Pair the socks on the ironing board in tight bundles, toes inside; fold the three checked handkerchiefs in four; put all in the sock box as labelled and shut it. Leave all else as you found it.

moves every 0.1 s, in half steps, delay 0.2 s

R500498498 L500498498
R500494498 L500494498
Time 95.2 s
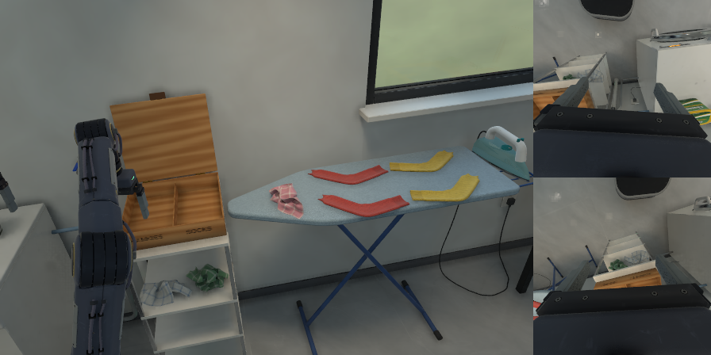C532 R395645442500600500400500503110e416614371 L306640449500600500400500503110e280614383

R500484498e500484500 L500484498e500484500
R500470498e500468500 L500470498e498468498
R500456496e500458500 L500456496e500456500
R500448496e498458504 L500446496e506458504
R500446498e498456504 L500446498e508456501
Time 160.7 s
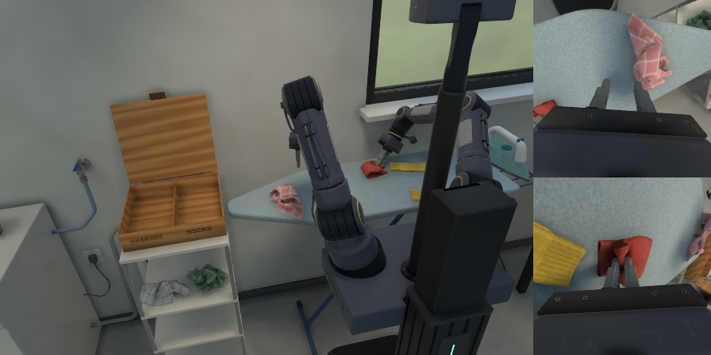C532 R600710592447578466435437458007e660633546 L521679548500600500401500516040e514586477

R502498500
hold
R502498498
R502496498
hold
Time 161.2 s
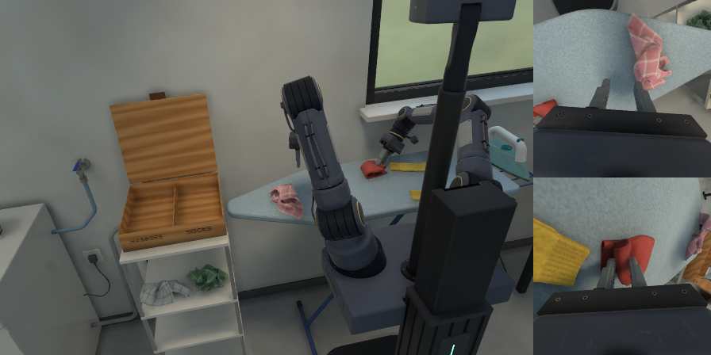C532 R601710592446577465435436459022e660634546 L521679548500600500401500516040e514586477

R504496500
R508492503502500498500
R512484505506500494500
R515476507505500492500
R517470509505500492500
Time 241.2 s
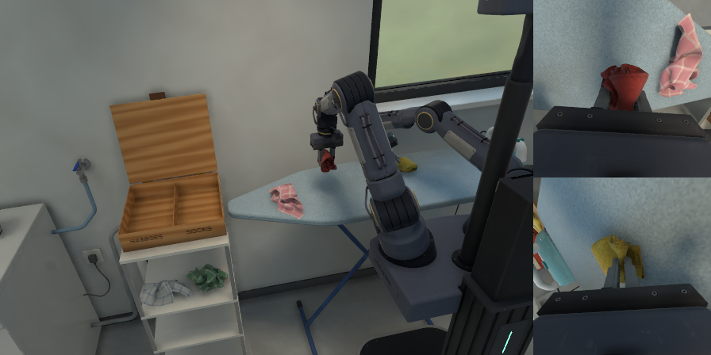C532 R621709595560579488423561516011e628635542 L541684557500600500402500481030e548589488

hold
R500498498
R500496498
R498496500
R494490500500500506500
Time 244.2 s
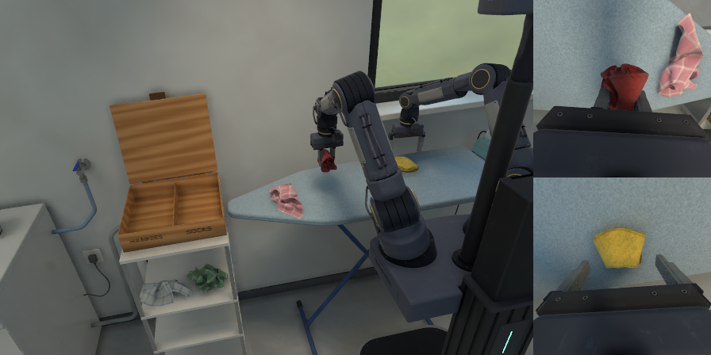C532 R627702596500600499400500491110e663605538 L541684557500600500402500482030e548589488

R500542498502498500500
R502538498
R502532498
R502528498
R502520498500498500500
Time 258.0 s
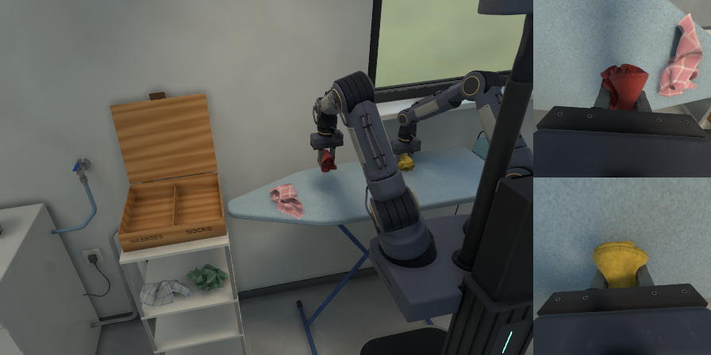C532 R627716596500600500401500488037e661611543 L541684557500600500402500481030e548589488

R502500498500500500490
hold
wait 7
R500492498
R500482498
R500474498502500502500
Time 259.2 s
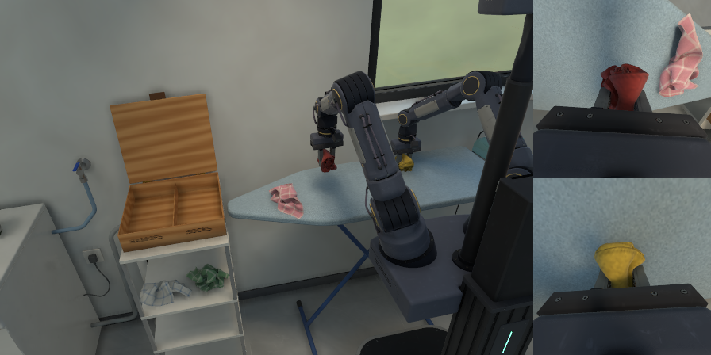C532 R627716596501600499401501488028e661611542 L541684557500600500402500481030e548589488

R500468496
R500464496
R498460496
R495454492500498500500
R491446489500494500500
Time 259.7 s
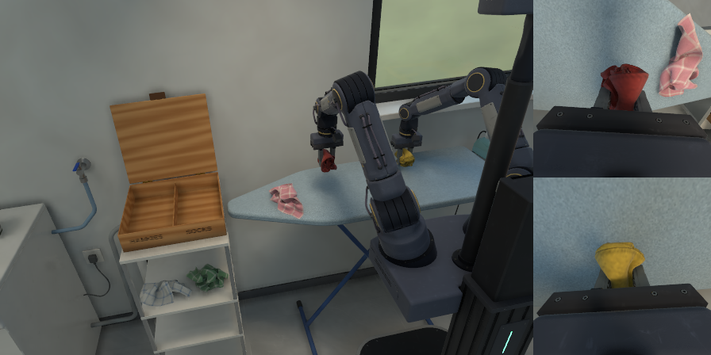C532 R627709595500600500401500488028e663607540 L541684557500600500402500481030e548589488

R487438487500494500500
R485430483500494500500
R480420479500494500500
R478420480500494500500
R485448485
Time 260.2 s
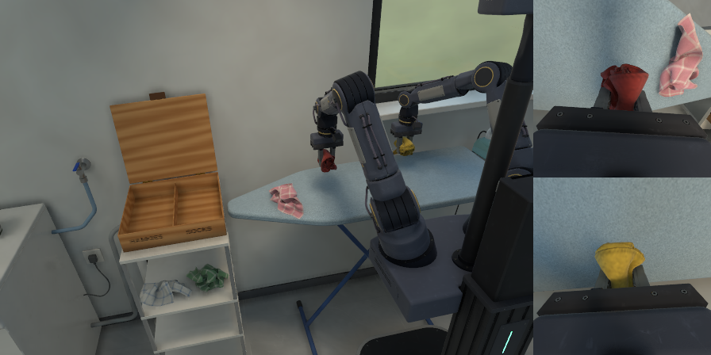C532 R623691592500600500401500483028e664600532 L541684557500600500402500481030e548589488

hold
hold
R502500500
hold
hold
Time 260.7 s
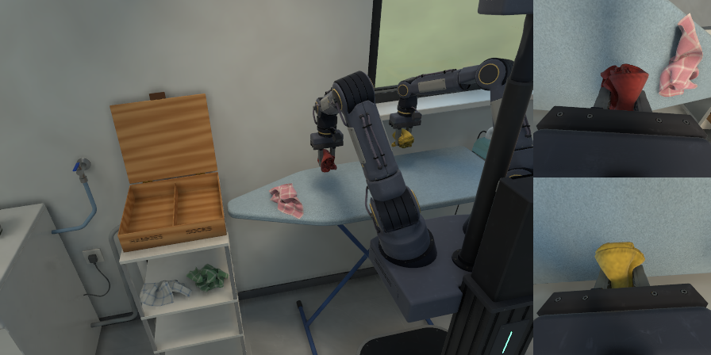C532 R621684590500600500402500482028e664598530 L541684557500600500402500481030e548589488

R502498498
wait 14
B500502500
B500504500
B500505500
B500506500
B500507500
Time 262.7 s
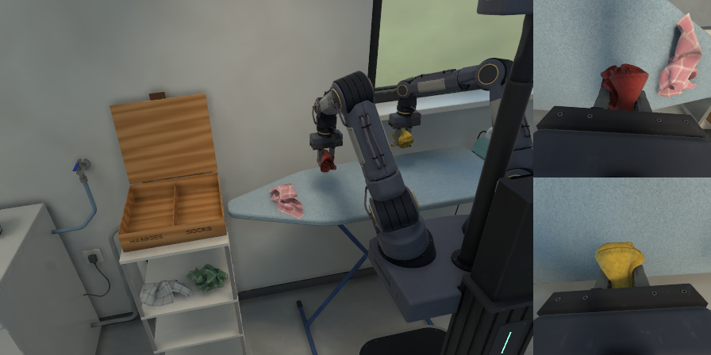C532 R620684590500600500402500482028e663598530 L540684557500600500402500481030e547589488

B500508500
B500509500
B500510500
B500511500
B500511500
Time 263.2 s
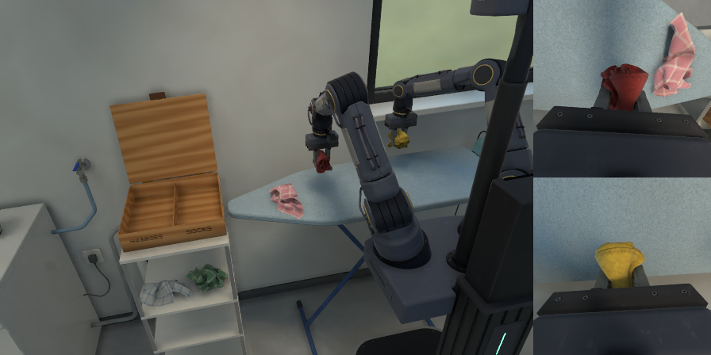C532 R616684589500600500402500482028e659598529 L535684556500600500402500481030e543589487

B500511500
B500510500
B500509500
B500509500
B500508500
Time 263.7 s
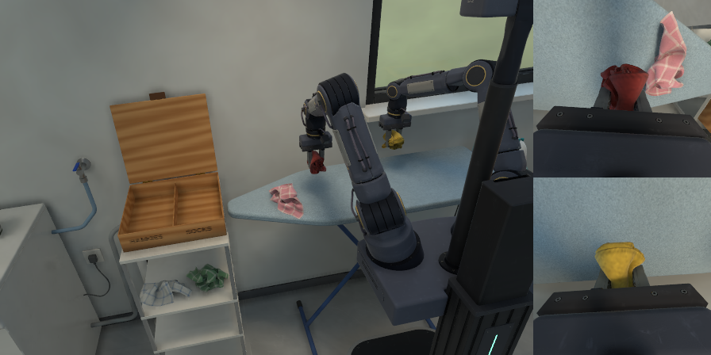C532 R610684588500600500402500482028e653598528 L530684555500600500402500481030e537589486

B500506500
B500505500
B500504500
B500503500
hold
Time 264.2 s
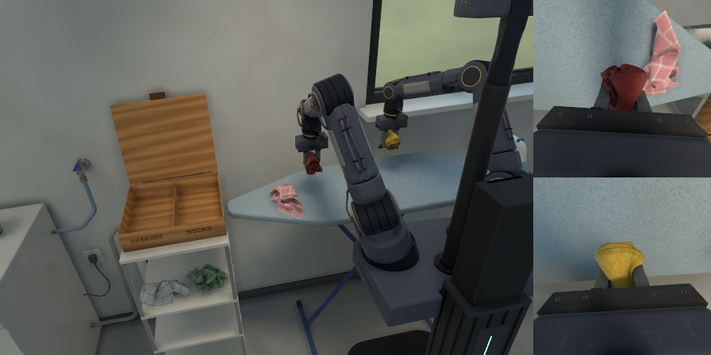C532 R607684588500600500402500482028e650598527 L527684555500600500402500482030e534589485

hold
B500502500
B500504500
B500506500
B500507500
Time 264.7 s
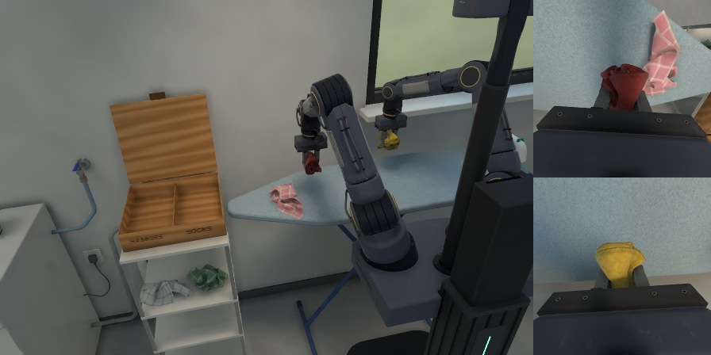C532 R606684588500600500402500482028e649598527 L526684555500600500402500482030e533589485

B500508500
B500508500
B500509500
B500510500
B500511500
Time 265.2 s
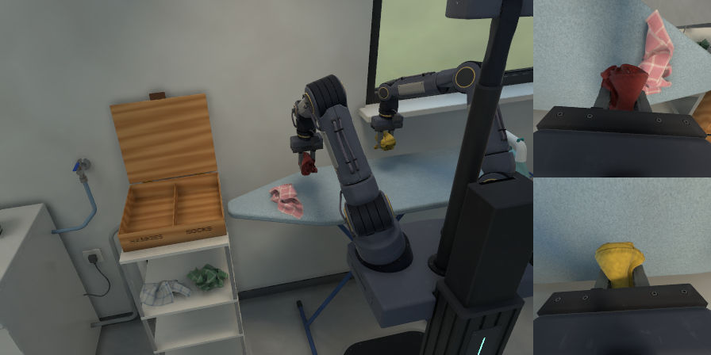C532 R602684587500600500402500482028e645598526 L522684554500600500402500481030e529589484

B500511500
B500510500
B500510500
B500510500
B500509500
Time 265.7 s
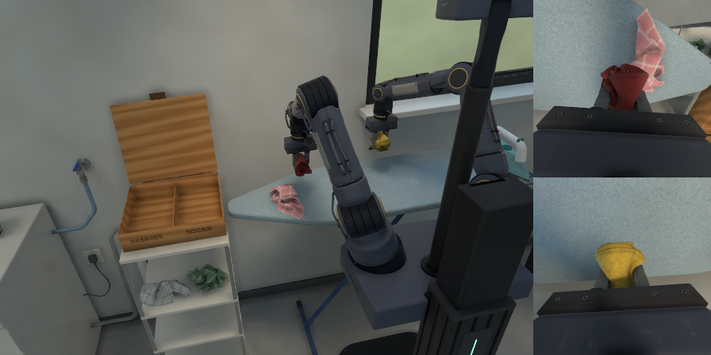C532 R597684586500600500402500482028e640598526 L517684553500600500402500481030e524589483

B500507500
B500506500
B500505500
hold
B500502500
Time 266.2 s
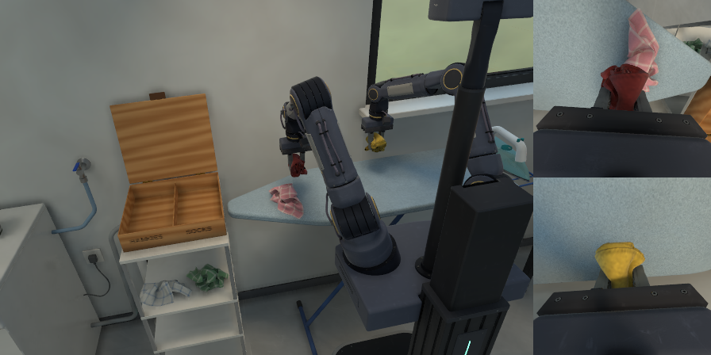C532 R593684585500600500402500482028e636598525 L512684552500600500402500482030e520589483

hold
B500502500
B500503500
B500504500
B500505500
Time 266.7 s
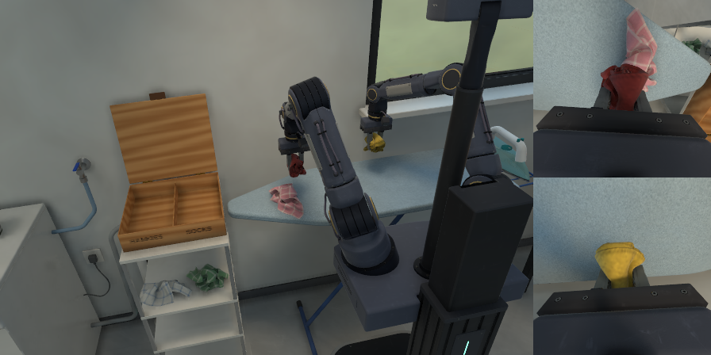C532 R592684585500600500402500482028e635598525 L511684552500600500402500482030e518589482

B500507500
B500509500
B500510500
B500510500
B500510500
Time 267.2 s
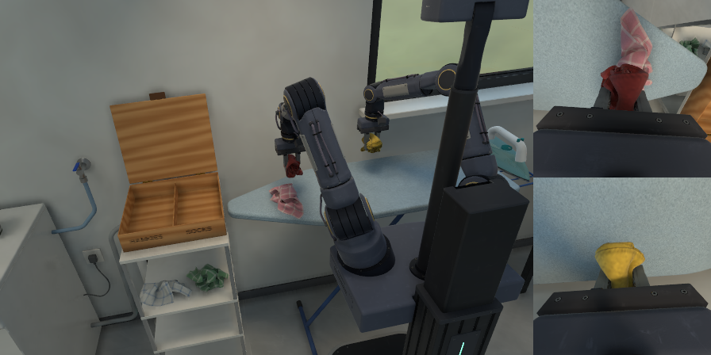C532 R588684584500600500402500482028e631598524 L507684551500600500402500482030e515589482

B500510500
B500510500
B500510500
B500510500
B500509500
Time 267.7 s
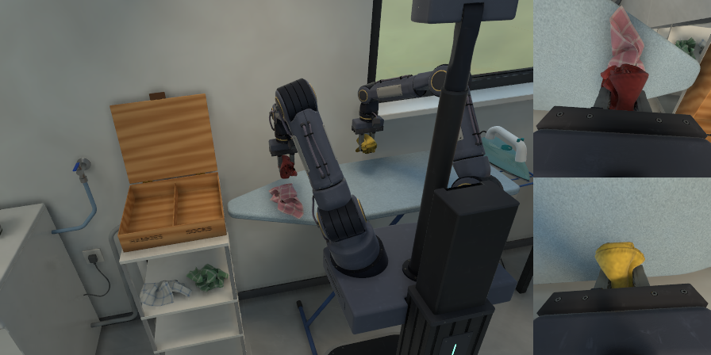C532 R582684583500600500402500482028e625598523 L502684550500600500402500482030e509589481

B500508500
B500506500
B500505500
B500504500
hold
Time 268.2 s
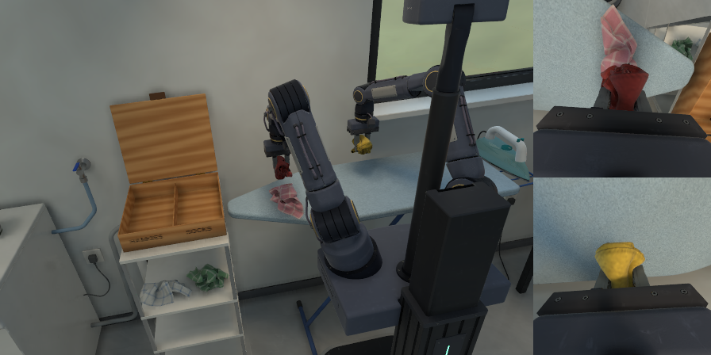C532 R579684582500600500402500482028e622598522 L498684549500600500402500481030e506589480

hold
B500501500
B500503500
B500505500
B500506500
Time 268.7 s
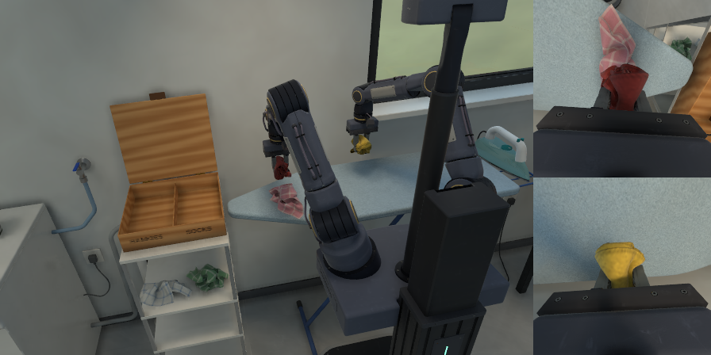C532 R578684582500600500402500482028e621598522 L497684549500600500402500482030e504589480

B500507500
B500508500
B500509500
B500510500
B500510500
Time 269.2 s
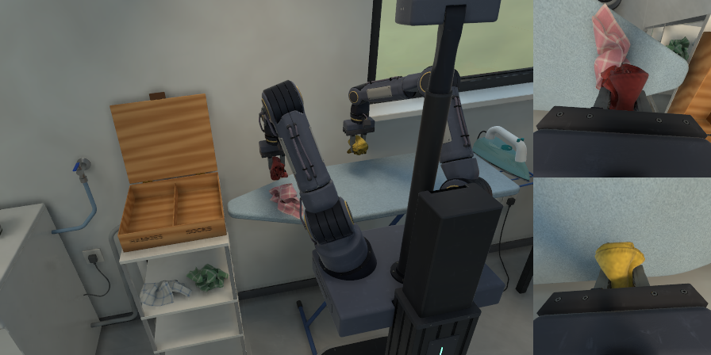C532 R574684581500600500402500482028e617598521 L493684548500600500402500481030e501589479

B500510500
B500511500
B500511500
B500510500
B500509500
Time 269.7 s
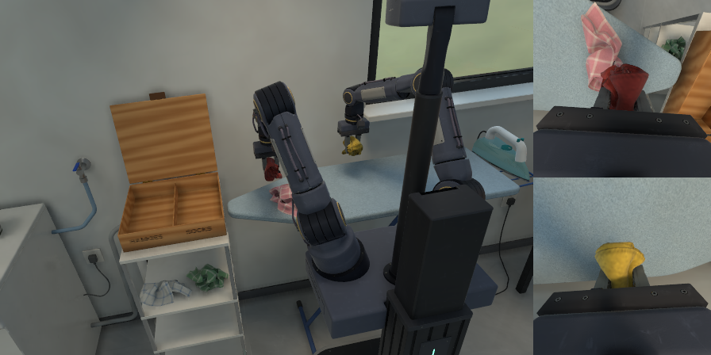C532 R568684580500600500402500482028e611598520 L488684547500600500402500482030e495589478

B500508500
B500507499
B500505500
B500504500
hold
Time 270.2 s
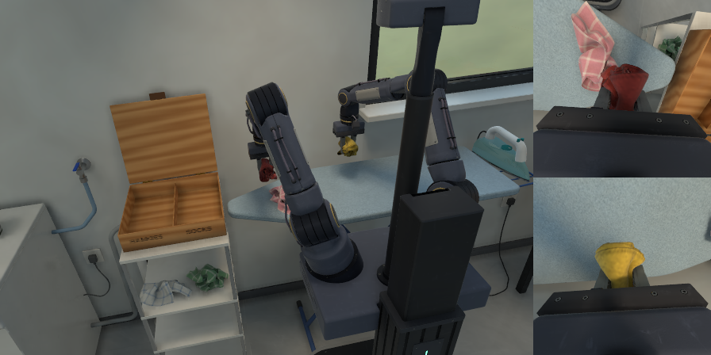C532 R564684580500600500402500482028e607598519 L484684547500600500402500482030e491589477

B500501500
B500501500
B500503500
B500504500
B500505500
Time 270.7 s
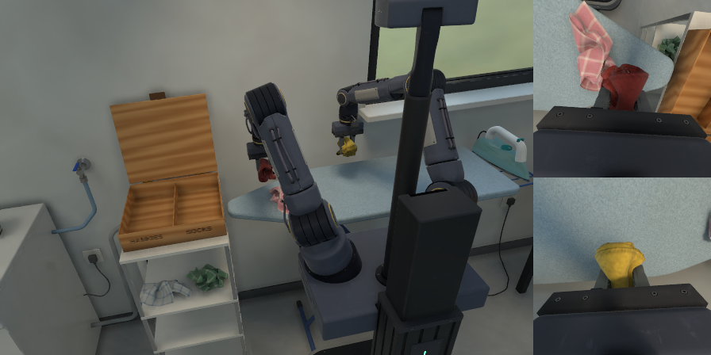C532 R563684579500600500402500482028e606598519 L483684547500600500402500482030e490589477

B500506500
B500508500
B500509500
B500510500
B500510500
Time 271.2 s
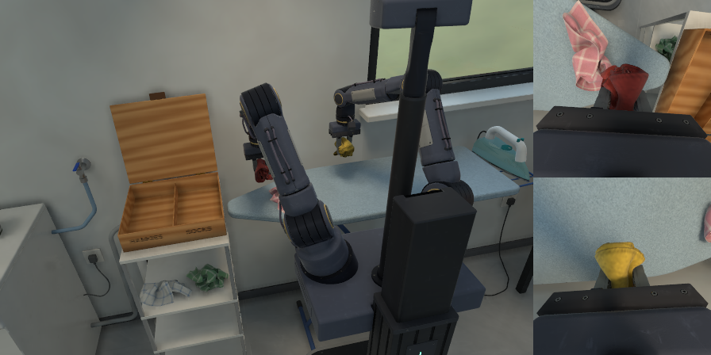C532 R560684579500600500402500482028e603598519 L479684546500600500402500482030e487589476

B500510500
B500510500
B500510500
B500510500
B500509500
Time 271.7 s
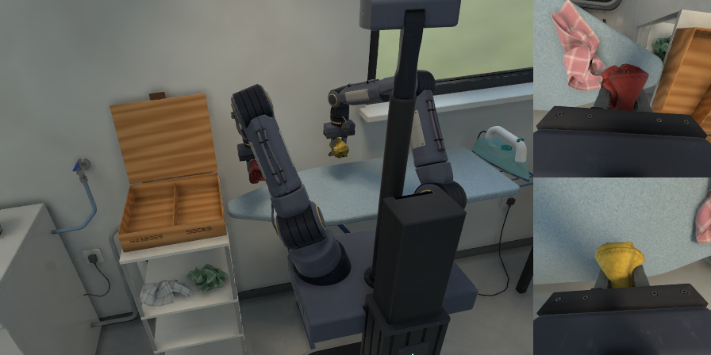C532 R554684578500600500402500482028e597598518 L474684545500600500402500482030e481589476

B500508500
B500508500
B500506500
B500504500
B500503500
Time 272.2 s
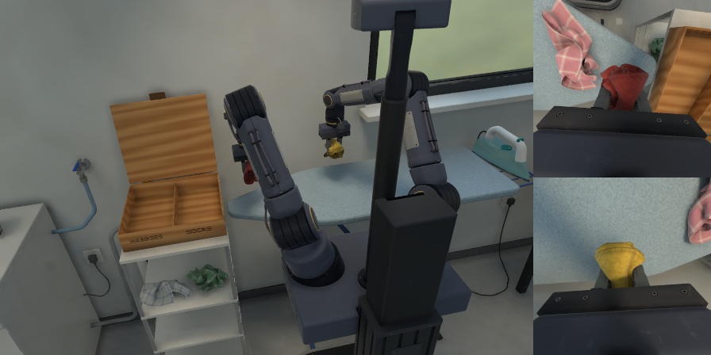C532 R550684577500600500402500482028e593598517 L470684544500600500402500482030e477589475

hold
hold
B500502500
B500504500
B500505500
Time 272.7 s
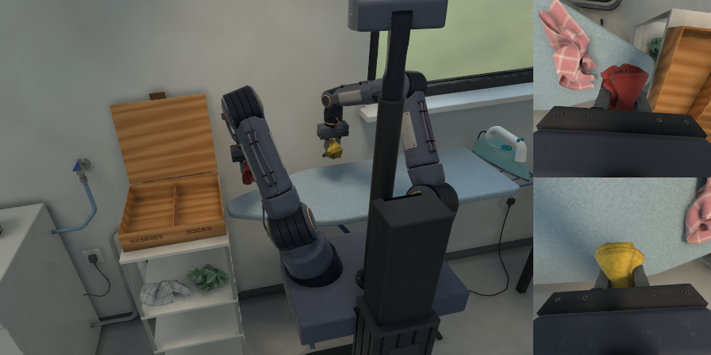C532 R549684577500600500402500482028e592598517 L469684544500600500402500482030e476589475

B500506500
B500507500
B500509500
B500509500
B500510500
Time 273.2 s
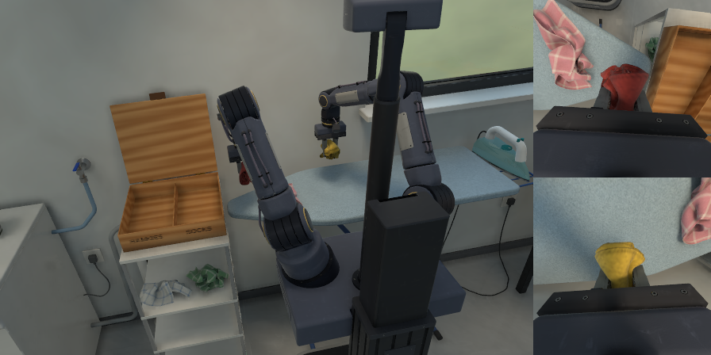C532 R546684576500600500402500482028e590598516 L466684543500600500402500482030e474589474

B500510500
B500511500
B500511500
B500510500
B500509500
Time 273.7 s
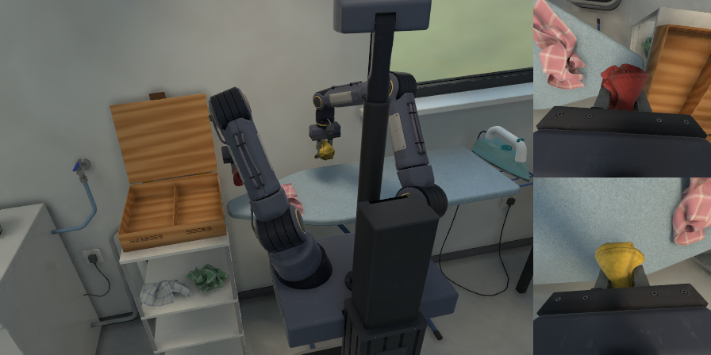C532 R540684575500600500402500482028e583598515 L460684542500600500402500482030e467589473

B500509500
B500508500
B500507500
B500505500
B500503500
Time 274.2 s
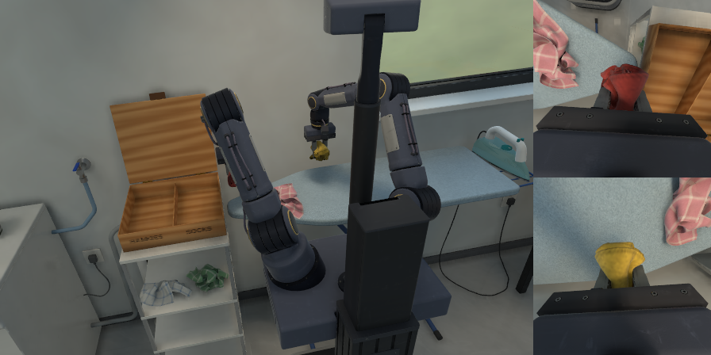C532 R536684574500600500402500482028e580598514 L456684542500600500402500482030e464589472

B500502500
hold
B500501500
B500502500
B500504500
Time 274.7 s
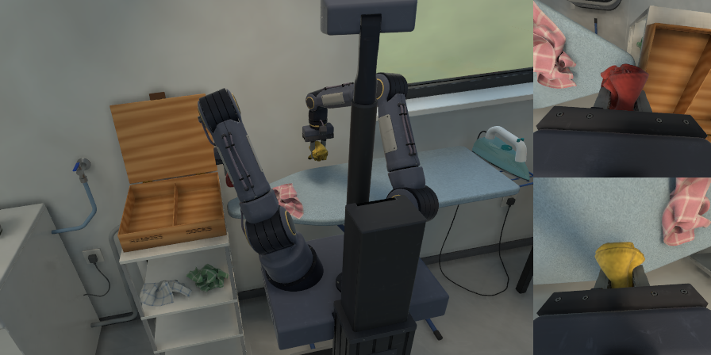C532 R535684574500600500402500482028e578598514 L455684541500600500402500482030e462589472

B500506500
B500507500
B500508500
B500509500
B500510500
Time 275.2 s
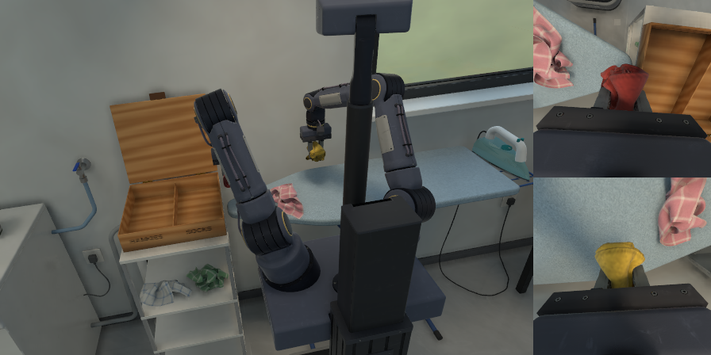C532 R532684574500600500402500482028e575598513 L452684541500600500402500482030e459589471

B500511500
B500511500
B500510500
B500510500
B500510500
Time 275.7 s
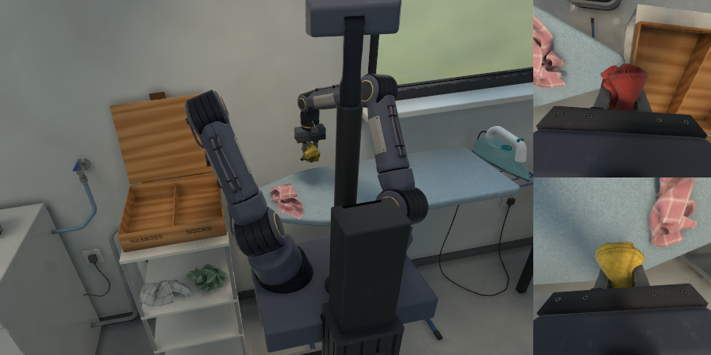C532 R526684573500600500402500482028e569598512 L446684540500600500402500482030e453589470

B500509500
B500508500
B500507500
B500505500
B500504500
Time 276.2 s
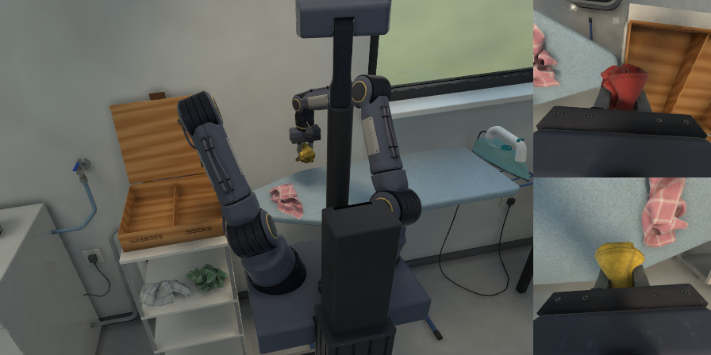C532 R522684572500600500402500482028e565598512 L441684539500600500402500482030e449589469

hold
hold
B500501500
B500503500
B500504500
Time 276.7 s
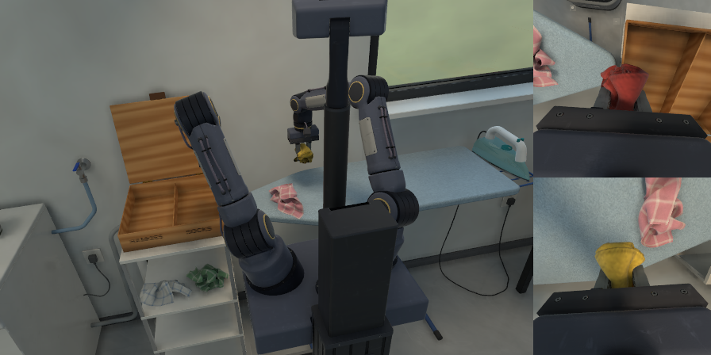C532 R521684572500600500402500482028e564598511 L441684539500600500402500482030e448589469

B500506500
B500507500
B500508500
B499509500
B499510500
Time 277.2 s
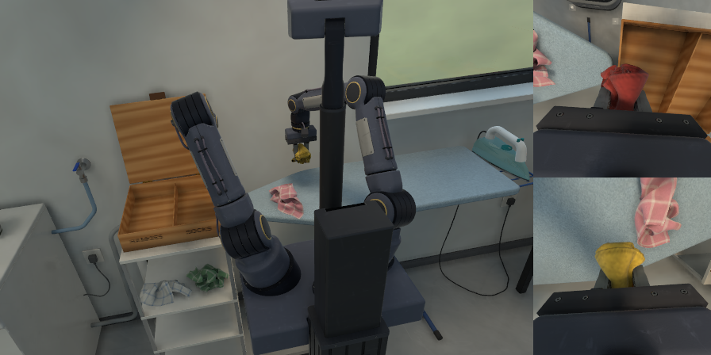C532 R518684571500600500402500482028e561598511 L438684538500600500402500482030e445589469

B500510500
B501510500
B500510500
B500510500
B500510500
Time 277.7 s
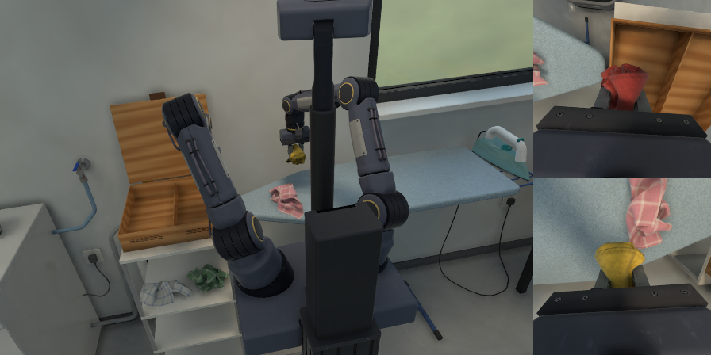C532 R513684570500600500402500482028e556598510 L433684537500600500402500482030e440589468

B500509500
B500508500
B500507500
B500506500
B500504500
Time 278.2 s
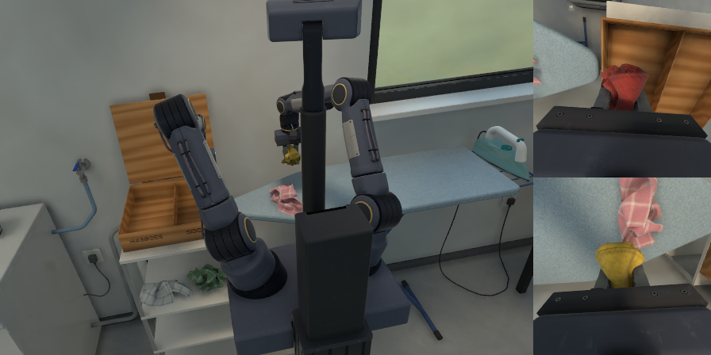C532 R508684569500600500402500482028e551598509 L427684536500600500402500482030e435589467

hold
hold
B500502500
B500504500
B500506500
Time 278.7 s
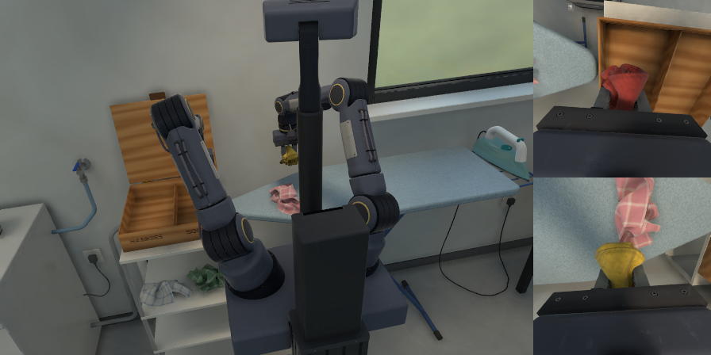C532 R507684569500600500402500482028e550598509 L427684536500600500402500482030e434589467

B500507500
B500510500
B500512500
B500513500
B500514500
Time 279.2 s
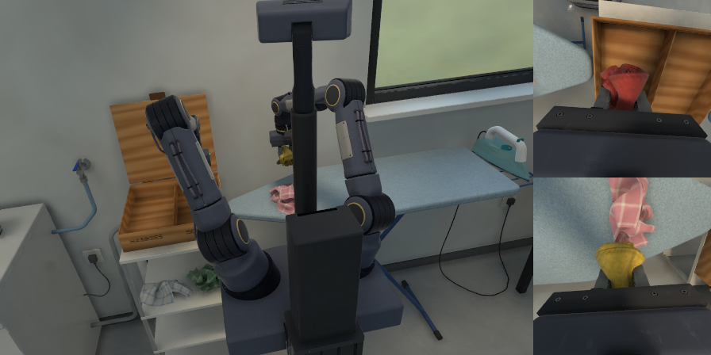C532 R502684568500600500402500482028e545598508 L422684535500600500402500482030e429589466

B500516500
B500517500
B500517500
B500517500
B500517500
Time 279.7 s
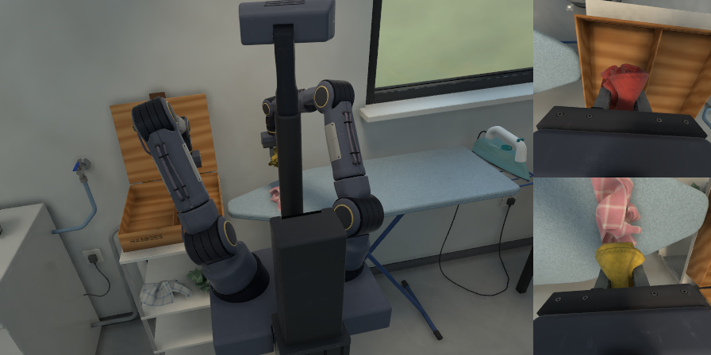C532 R494684566500600500402500482028e537598506 L414684534500600500402500482030e421589464

B500516500
B500516500
B500515500
B500514499
B500512500
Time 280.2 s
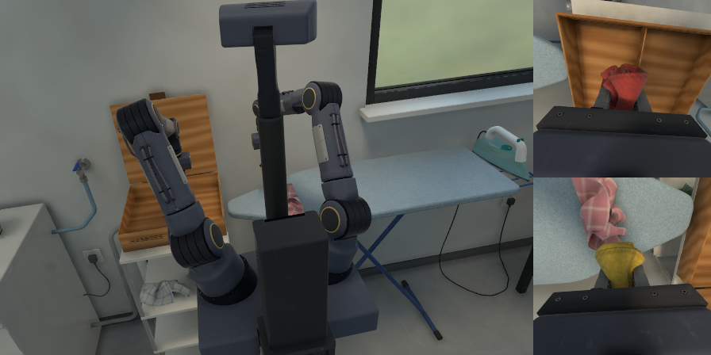C532 R485684565500600500402500482028e528598505 L405684532500600500402500482030e412589463

B500510500
B500509500
B500507500
B500504500
hold
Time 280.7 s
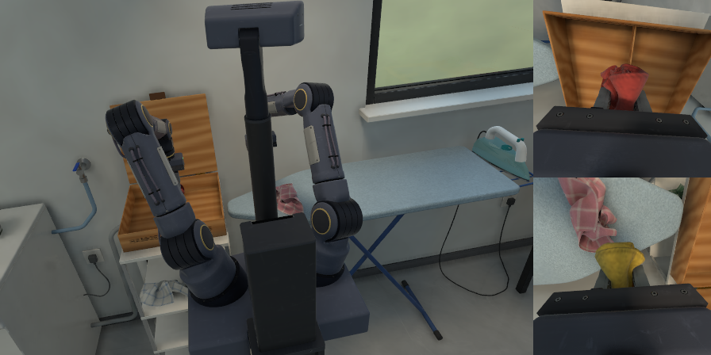C532 R480684564500600500402500482028e523598504 L400684531500600500402500482030e407589462

hold
hold
hold
L517502535
L532506570
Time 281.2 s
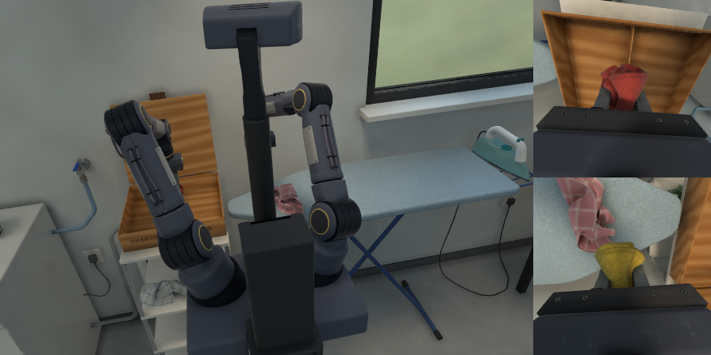C532 R480684564500600500402500482028e523598504 L400684531500600500402500482030e407589462

L539512583
L534516578
L529520568
L525522558502498500500
L520526553
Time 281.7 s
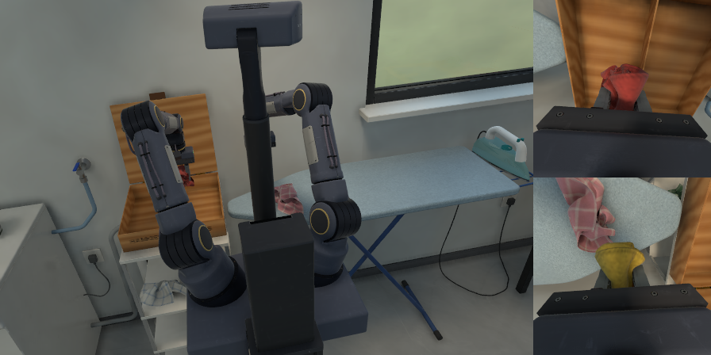C532 R480684564500600500402500482028e523598504 L407687549500600499402500482030e410595476

L514528545
L507534540
L503538534
L500546530
L502552526
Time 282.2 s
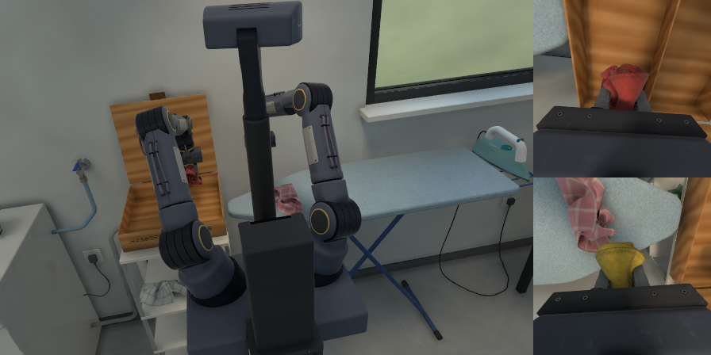C532 R480684564500600500402500482028e523598504 L411696562500600500402500481030e414604489

L501554518
L501550510
L500546504
L500542500
L500538498
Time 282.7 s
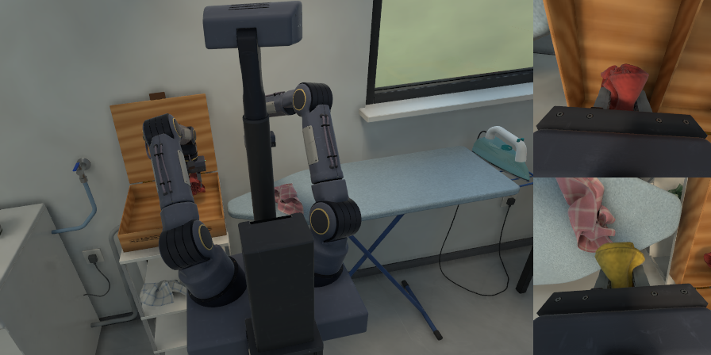C532 R480684564500600500402500482028e523598504 L411709568500600500402500481030e414613498

L500536498
L502536498
L502532498
L502520498
hold
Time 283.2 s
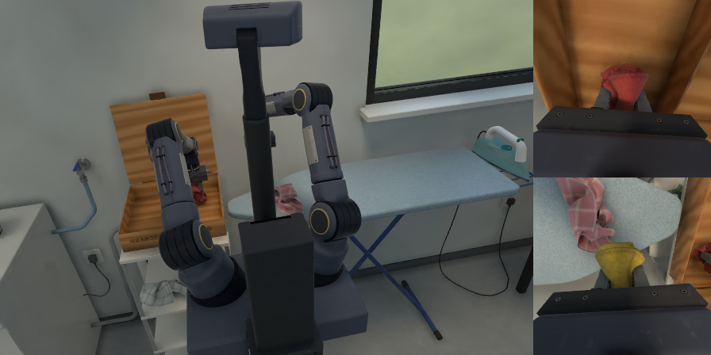C532 R480684564500600500402500482028e523598504 L411720568500600500402500481030e414618501

L500498498
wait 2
L502502498
L502504498
L500508498
L500508498
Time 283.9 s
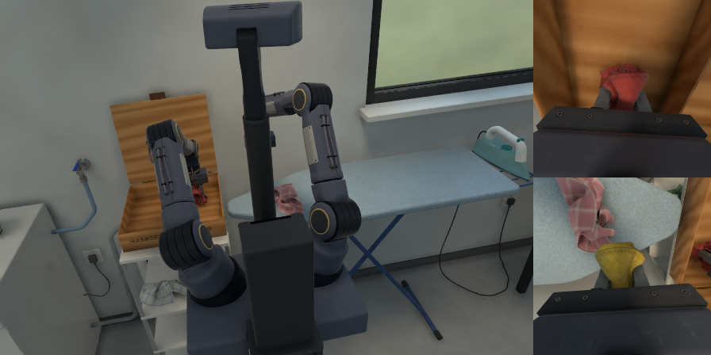C532 R480684564500600500402500482028e523598504 L411722568500600500402500481030e414619502

L502508498
L502506498
L500508498
L500508498
L500508498500500502500
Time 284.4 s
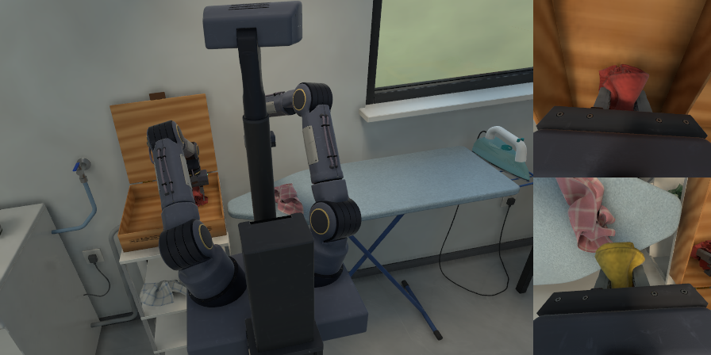C532 R480684564500600500402500482028e523598504 L411724568500600500402500481030e414621503

L500498498500500500500
hold
hold
L502498498
hold
